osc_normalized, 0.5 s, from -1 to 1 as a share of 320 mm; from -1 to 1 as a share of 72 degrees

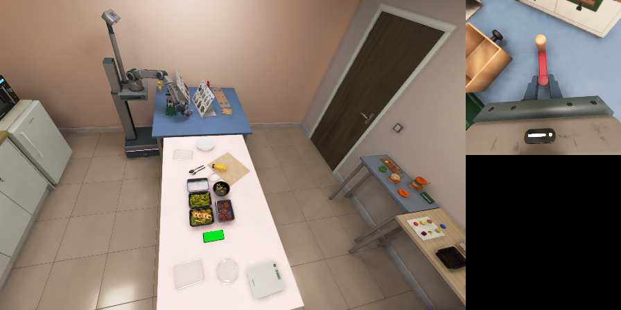R 603 -339 22, 42 39 -82, 68 -73 0, 20. Base. Camera 452 -2323 1430, 27 64 -72, 96 -25 13

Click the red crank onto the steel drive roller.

[-0.039, -0.009, 0.140, 0.073, 0.062, -0.086, 1.00, 0.000, 0.000, 0.000]
